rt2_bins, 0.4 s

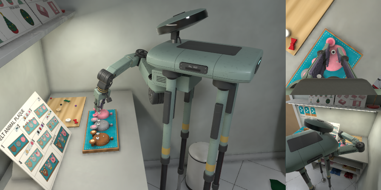R 582 116 68, 35 -10 -93, -27 -96 0, 22. Base. Camera -307 1060 752, 47 -77 -43, -85 -52 1

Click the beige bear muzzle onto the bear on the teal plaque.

0 134 130 146 128 132 128 166 128 128 128
